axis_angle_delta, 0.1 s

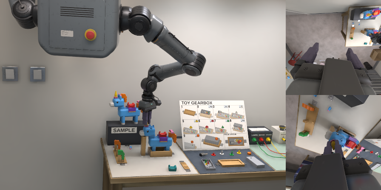R 328 -305 193, 0 0 -100, 76 -65 0, 14. L 320 108 591, 0 0 -100, 0 -100 0, 94. Base. Camera -1589 -297 838, 97 1 -25, 3 -100 6

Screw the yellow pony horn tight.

right position: 0.0 0.0 0.0; rotation: 0.00 0.00 -1.00 27.0; gripper: 0.9
left position: 0.0 0.0 0.0
base: 0.0 0.0 0.0
